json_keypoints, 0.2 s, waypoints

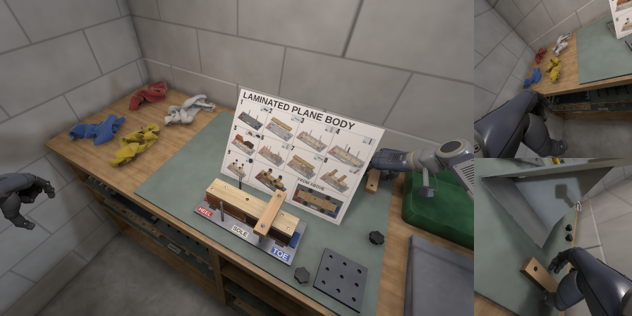R 605 -476 46, 29 -18 -94, 52 85 0, 41, tips 15 19 124, 23 75 125, 6 75 125, -10 40 66, -22 39 60. L 392 458 182, 0 0 -100, -100 0 0, 44, tips 15 -6 124, 15 -87 125, 6 -44 74, -10 -40 66, -21 -39 59. Base. Head 0 46. Camera 113 0 640, 69 0 -72, 0 -100 0
{"right": {"points": [569.9, -453.8, 159.2, 588.7, -501.8, 46.6, 620.8, -449.6, 46.4], "thumb": [15.1, 18.8, 124.4], "index": [23.3, 75.0, 125.5], "middle": [6.0, 75.2, 125.4], "ring": [-9.9, 40.1, 65.8], "little": [-21.7, 39.0, 59.9]}, "left": {"points": [392.8, 458.5, 302.1, 360.1, 458.3, 182.2, 424.6, 458.2, 182.0], "thumb": [15.2, -6.2, 124.1], "index": [15.0, -87.4, 125.3], "middle": [6.1, -43.9, 73.9], "ring": [-9.9, -40.3, 65.6], "little": [-21.2, -38.9, 59.2]}, "base": [0.0, 0.0, 0.000], "head": [-0.001, 0.802]}

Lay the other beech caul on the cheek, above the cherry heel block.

{"right": {"points": [569.9, -454.5, 145.2, 590.8, -499.8, 32.8, 618.9, -454.1, 32.5], "thumb": [15.2, 22.8, 124.4], "index": [23.3, 70.0, 125.5], "middle": [6.0, 70.2, 125.4], "ring": [-10.0, 41.0, 64.3], "little": [-21.5, 39.0, 60.0]}, "left": {"points": [392.7, 459.6, 302.0, 359.6, 458.5, 182.1, 425.0, 458.4, 182.0], "index": [14.9, -87.4, 125.8], "middle": [6.1, -43.9, 74.0], "ring": [-10.0, -40.4, 65.4], "little": [-20.9, -38.9, 59.2]}, "base": [0.0, -0.2, 0.000], "head": [-0.006, 0.804]}
